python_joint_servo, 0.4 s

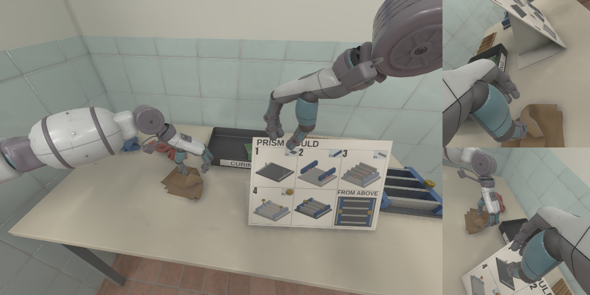R joints 145 59 -102 133 88 -60 39, 554 -106 342, 0 0 -100, 78 63 0, 24, tips 21 35 154, 30 80 155, 6 80 155. L joints 94 57 -76 110 93 -56 -26, 656 155 94, -1 0 -100, -30 95 0, 51, tips 21 -22 153, 30 -94 155, 6 -94 154. Torso joints 460. Base. Head 6 40. Camera 211 8 587, 76 7 -64, 10 -100 0
right.servo_j([2.524, 1.036, -1.778, 2.316, 1.537, -1.041, 0.679])
right.gripper.move(0.024)
right.move_thumb(0.021, 0.035, 0.154)
right.move_index(0.030, 0.080, 0.155)
right.move_middle(0.006, 0.080, 0.155)
left.servo_j([1.634, 0.994, -1.325, 1.913, 1.630, -0.979, -0.458])
left.gripper.move(0.051)
left.move_thumb(0.021, -0.022, 0.153)
left.move_index(0.030, -0.094, 0.155)
left.move_middle(0.006, -0.094, 0.154)
torso.move(0.460)
base.move(0.000, 0.000, 0.000)
head.move(0.098, 0.699)

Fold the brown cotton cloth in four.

right.servo_j([2.522, 1.035, -1.779, 2.317, 1.535, -1.040, 0.680])
right.gripper.move(0.025)
left.servo_j([1.650, 1.082, -1.350, 1.977, 1.462, -0.907, -0.126])
left.move_middle(0.006, -0.093, 0.154)
